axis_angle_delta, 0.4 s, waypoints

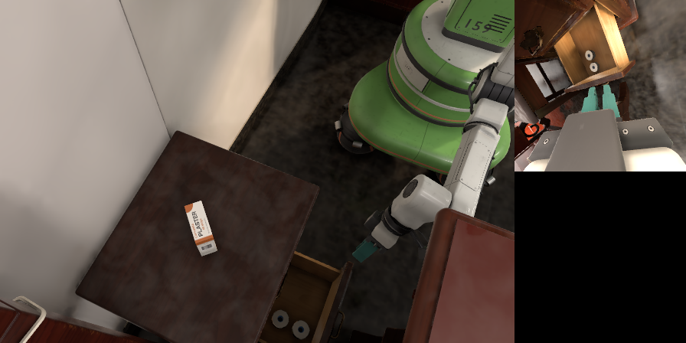R 680 -97 298, 43 -25 -87, -85 22 -48, 14. Camera 1012 -235 1251, -40 -17 -90, -41 91 1

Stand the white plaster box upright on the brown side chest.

position: 3.1 5.5 -12.4; rotation: -0.75 0.45 0.49 18.7
